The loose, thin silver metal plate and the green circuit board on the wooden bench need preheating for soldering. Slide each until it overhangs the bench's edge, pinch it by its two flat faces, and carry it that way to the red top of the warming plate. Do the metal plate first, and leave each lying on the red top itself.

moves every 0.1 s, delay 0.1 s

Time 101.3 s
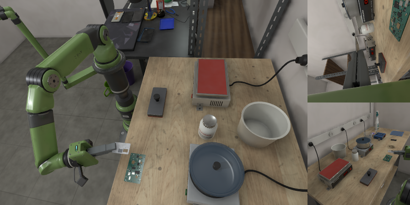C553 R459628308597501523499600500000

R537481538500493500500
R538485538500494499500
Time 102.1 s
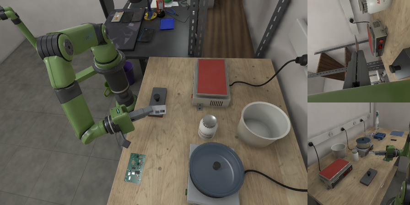C553 R489622335594500534500600500000

R540500541500497500500
R540500540500497500500
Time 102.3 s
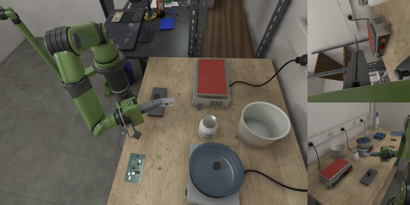C553 R497622343594500535500600500000

R540501540500497500500
R540500540500497500500
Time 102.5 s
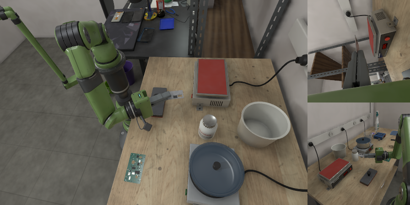C553 R505623350593500537500600500000

R539500539500497500500
R535500535500497500500
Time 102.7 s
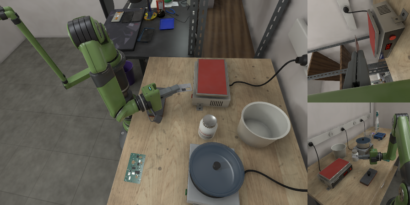C553 R515623359592500540500600500000

R528500529
R517500518500499500500
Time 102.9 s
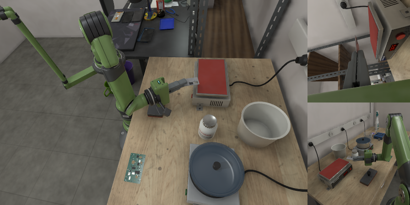C553 R519623363591500541500600500000

hold
hold
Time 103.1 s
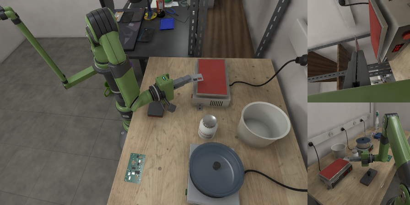C553 R521623365591500541500600500000

hold
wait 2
R504510499
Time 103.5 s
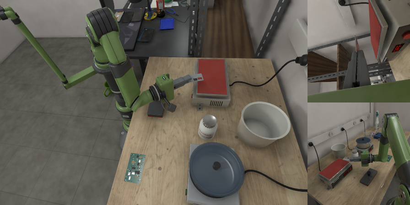C553 R521623365591500541500600500000

R507521498
R510528498
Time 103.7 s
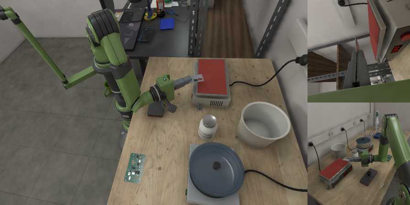C553 R523628364591500541500600500000

R509528498
R507523499
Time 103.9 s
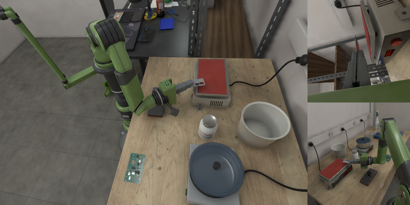C553 R525633364591500541500600500000

R503516500
R501508500
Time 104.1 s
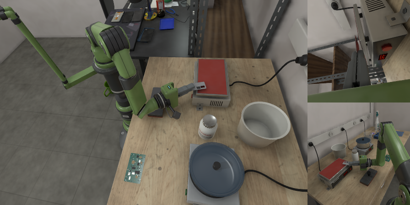C553 R525635364591500541500600500000

hold
hold
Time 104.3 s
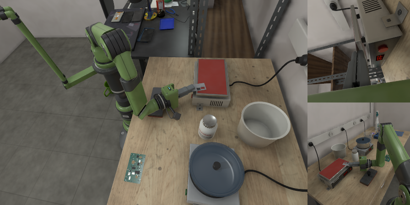C553 R525636364591500541500600500000

hold
R500500500500499500510
R500500500500499500508
hold
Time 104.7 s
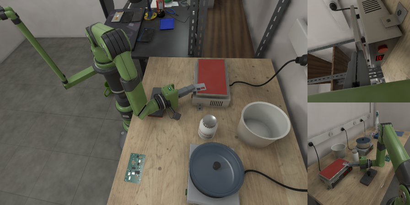C553 R525636364591500542500600500006

hold
hold
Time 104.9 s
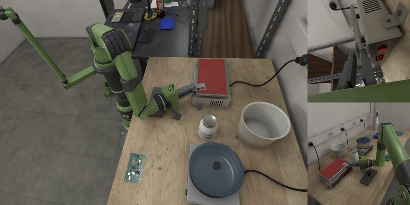C553 R525636364591500542500600500014

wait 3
R488500496
R477498492500500501500
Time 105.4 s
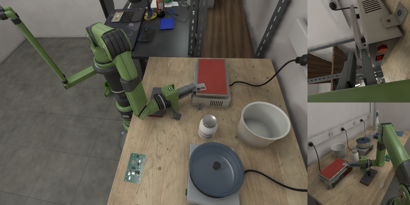C553 R525636364591500542500600500014

R477488491499501503500
R489479496497500505500
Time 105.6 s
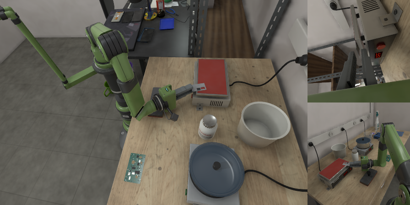C553 R519635362591501541499600500014

R504481501494500510500
R516491503493499514500
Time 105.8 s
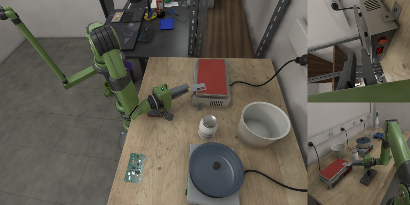C553 R519630362591508541493600497014

R523500505492500517500
R525503505491500518500
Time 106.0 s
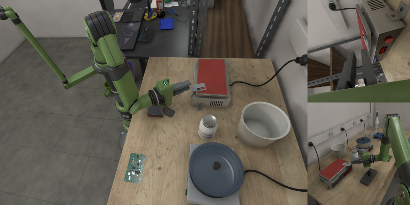C553 R523630362589520541482598492014

R525504505490500518500
R523505503491500517500
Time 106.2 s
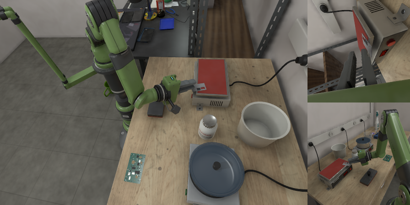C553 R527630363587530540473595488014

R517508502493500513500
R511511500496502509500
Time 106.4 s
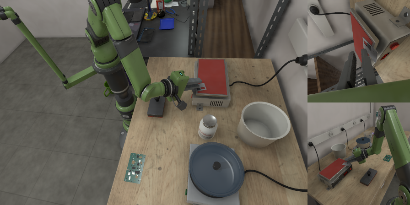C553 R531631364583541538462591483014

R514509497498507505500
R520505495498513503500
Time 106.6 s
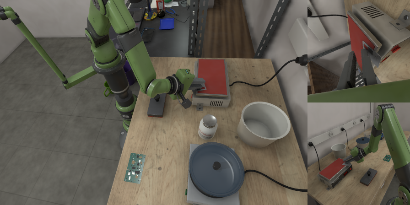C553 R534634363581547534457588482013

R525503493498516503500
R524503493499516503500
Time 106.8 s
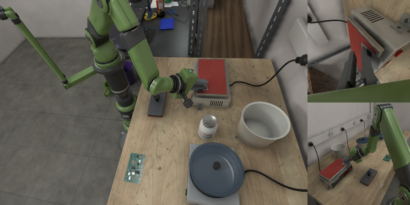C553 R538634362584549525454587486013

R516503495500511502500
hold
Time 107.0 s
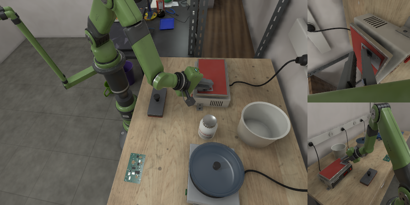C553 R542634360585550518451587490013

R501502500
hold
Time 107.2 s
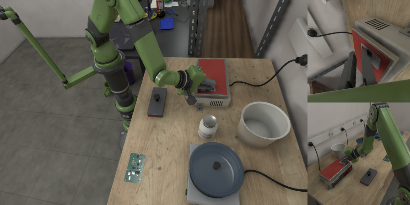C553 R542634360585550517451587491014

hold
R499491499500500500487
R495482496
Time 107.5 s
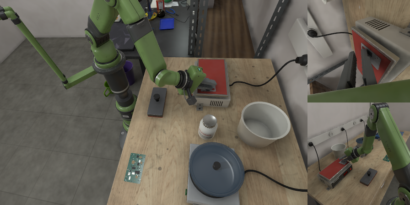C553 R542634360585550517451587491014

R484482484500500501500
R471491471
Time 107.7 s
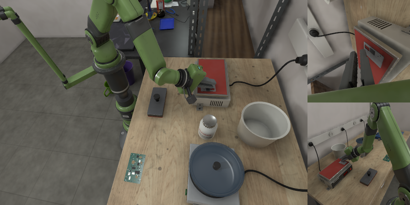C553 R541630359585550517451586491000

R463498462499501502500
R460500459499501502500
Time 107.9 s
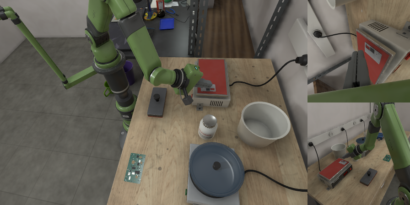C553 R535629353584551517450586491000

R461503460
R461506460500500502500
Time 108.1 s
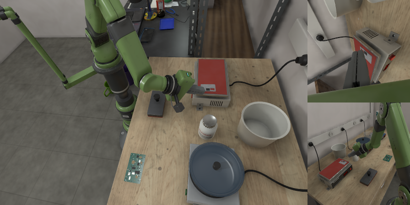C553 R525629344584553516448585490000

R461509460499500503500
R461511460499501503500
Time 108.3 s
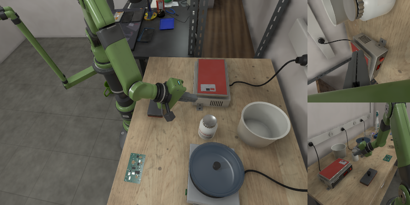C553 R517630337583554516447584490000

R462514460499501502500
R462517460500501502500
